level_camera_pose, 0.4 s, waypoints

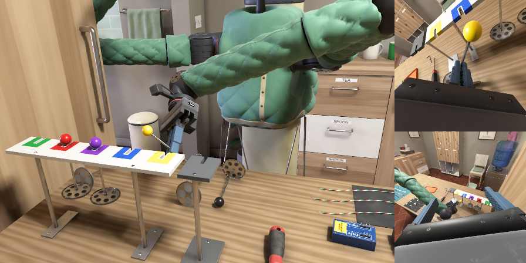R -160 -70 997, 11 26 -96, -96 -22 -17, 110. L -76 340 686, -15 50 -85, -56 66 49, 4. Camera 495, -2 39 92, 100 5 0
R460483499511526404404478483110 L481585421485550415444566549004

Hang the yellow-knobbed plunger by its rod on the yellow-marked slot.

L484586413485538409410534528000
